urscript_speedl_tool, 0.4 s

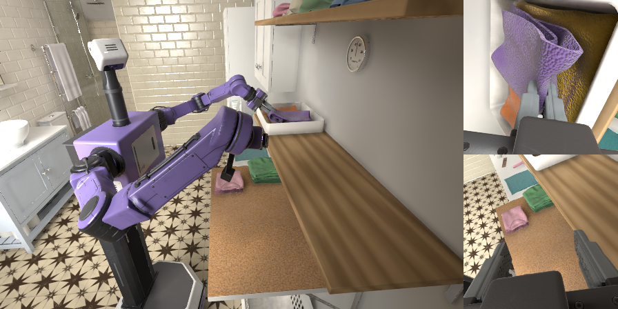R 36 271 580, 22 50 84, 97 0 -25, 80. L 182 364 1110, 78 63 5, -63 78 -4, 10. Base. Camera 1647, -2 47 88, 100 3 0

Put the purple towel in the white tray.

speedl(in_tool([0.000, 0.000, 0.000, 0.00, 0.00, 0.00]), a=5) # right
rq_move(39) # right
speedl(in_tool([0.001, 0.019, -0.008, -0.16, 0.00, 0.00]), a=5) # left
rq_move(234) # left
set_base([0.000, 0.000, 0.000])
